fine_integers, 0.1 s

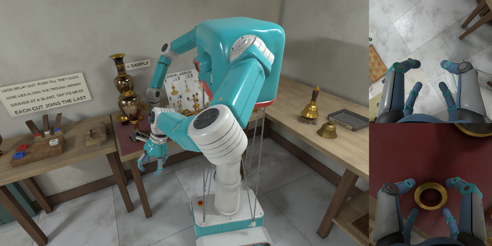R 389 -348 18, 1 -1 -100, 36 -93 1, 81, tips 0 -47 123, 47 0 123, 0 47 123, -47 0 123. L 394 282 205, 34 -1 -94, 42 -90 16, 56, tips 0 35 123, 34 0 123, 0 -34 123, -34 0 123. Base. Camera 294 861 735, -6 -85 -53, -99 12 -9
38853,-34786,1783,30811,5788,63,8095,0,-4715,12277,4737,0,12294,0,4720,12286,-4737,0,12284,39371,28245,20452,29341,6856,5106,5588,0,3501,12292,3433,0,12332,0,-3427,12301,-3426,0,12331,0,0,0

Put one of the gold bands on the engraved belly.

38841,-34707,459,30801,5790,84,8170,0,-4801,12251,4730,0,12276,0,4772,12271,-4721,0,12256,39353,28247,20454,29340,6856,5107,5596,0,3511,12291,3423,0,12338,0,-3388,12330,-3416,0,12337,-1,0,0
